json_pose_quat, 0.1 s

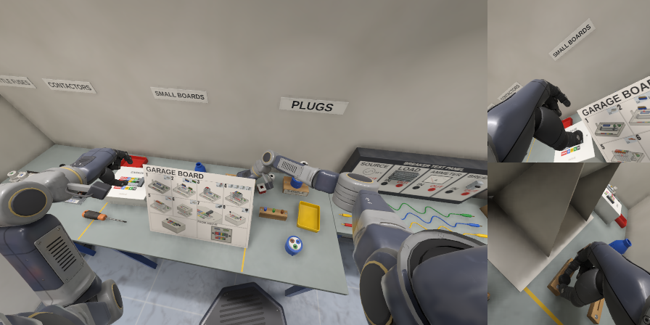R 538 -72 36, 0 4 -100, 5 100 4, 7, tips 15 31 124, 16 62 125, 7 43 71, -10 40 63, -21 39 57. L 467 284 346, 38 -6 -92, -91 14 -39, 32, tips 15 -15 125, 15 -78 126, 7 -44 74, -10 -40 66, -22 -39 59. Base. Camera 112 -11 724, 66 -10 -74, -15 -99 0
{"right": {"position": [0.538, -0.072, 0.036], "rotation": [0.000, -0.024, -1.000, -0.019], "gripper": 0.007, "thumb": [0.015, 0.031, 0.124], "index": [0.016, 0.062, 0.125], "middle": [0.007, 0.043, 0.071], "ring": [-0.010, 0.040, 0.063], "little": [-0.021, 0.039, 0.057]}, "left": {"position": [0.467, 0.284, 0.346], "rotation": [0.129, -0.640, 0.743, -0.149], "gripper": 0.032, "thumb": [0.015, -0.015, 0.125], "index": [0.015, -0.078, 0.126], "middle": [0.007, -0.044, 0.074], "ring": [-0.010, -0.040, 0.066], "little": [-0.022, -0.039, 0.059]}, "base": [0.000, 0.000, 0.000]}

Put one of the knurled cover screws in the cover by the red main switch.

{"right": {"gripper": 0.000, "thumb": [0.016, 0.042, 0.120], "index": [0.017, 0.052, 0.121], "middle": [0.007, 0.043, 0.068], "ring": [-0.010, 0.040, 0.061], "little": [-0.020, 0.040, 0.054]}, "left": {"gripper": 0.031, "thumb": [0.015, -0.015, 0.124], "little": [-0.021, -0.039, 0.059]}}
